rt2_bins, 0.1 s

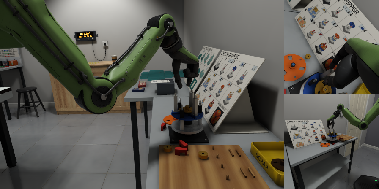R 584 -196 184, 0 -2 -100, 99 -12 0, 11, tips 15 29 124, 15 65 125, 7 43 72, -10 40 66. Base. Camera 53 -676 352, 56 78 -27, 80 -59 -5

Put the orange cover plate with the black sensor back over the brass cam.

0 136 142 120 129 128 139 227 128 128 128 128 128 128 128 128 129 128 128 128 128 128 128
